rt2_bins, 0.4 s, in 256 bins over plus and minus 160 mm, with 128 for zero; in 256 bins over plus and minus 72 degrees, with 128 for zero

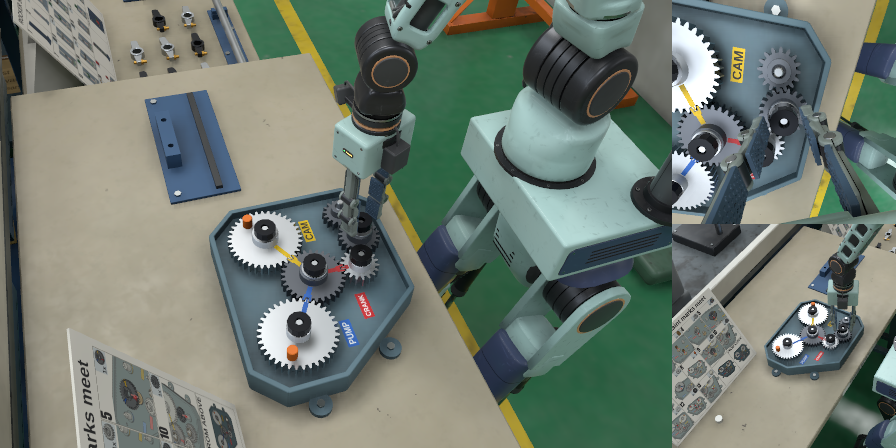R 299 -32 101, 0 0 -100, -91 -41 1, 40. Base. Camera 605 551 828, -27 -60 -75, -94 34 7

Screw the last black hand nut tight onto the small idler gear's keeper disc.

0 128 128 128 128 128 128 221 128 128 128
